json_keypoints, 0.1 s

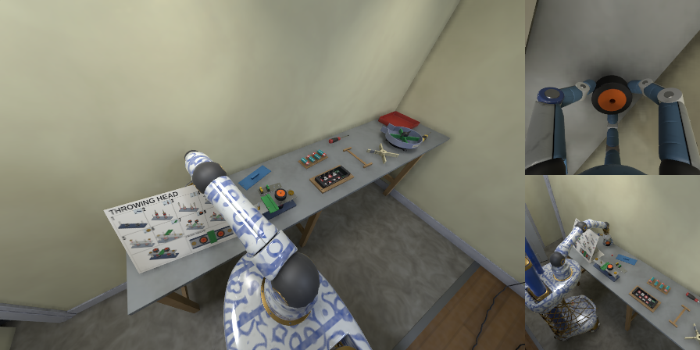R 689 110 27, 8 2 -100, 100 -1 8, 52, tips 0 -35 146, 28 17 145, -29 17 146. Base. Camera 10 113 803, 59 -32 -74, -48 -88 0
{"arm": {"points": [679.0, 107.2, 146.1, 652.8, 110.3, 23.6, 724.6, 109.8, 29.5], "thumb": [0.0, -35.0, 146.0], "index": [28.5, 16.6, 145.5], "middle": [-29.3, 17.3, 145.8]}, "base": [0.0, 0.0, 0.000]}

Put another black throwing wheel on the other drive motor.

{"arm": {"points": [677.5, 103.1, 177.3, 658.6, 105.8, 55.4, 715.9, 106.4, 60.1], "thumb": [0.0, -24.1, 142.7], "index": [14.8, 8.6, 140.4], "middle": [-14.6, 8.0, 140.3]}, "base": [0.0, -0.1, 0.000]}
